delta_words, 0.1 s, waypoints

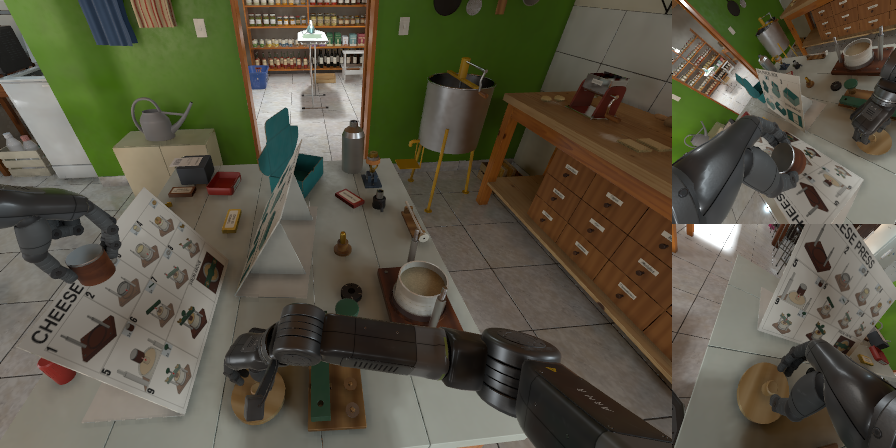R -154 595 276, 0 100 1, -94 -1 35, 35, tips 15 22 124, 23 72 125, 7 72 125, -10 40 66, -21 39 60. L -341 305 304, 0 100 0, -41 0 -91, 36, tips 15 -21 124, 24 -73 125, 6 -72 125, -10 -43 56, -22 -42 51. Base. Camera 664, 0 62 79, 100 0 0

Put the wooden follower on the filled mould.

R down 20 tipaway 0 open 1t500500500i500501500m500500500r500500501l501500500 L left 1 tipaway 0 close 14t502483496i499509498m500507498r500501500l501500500 B500500500
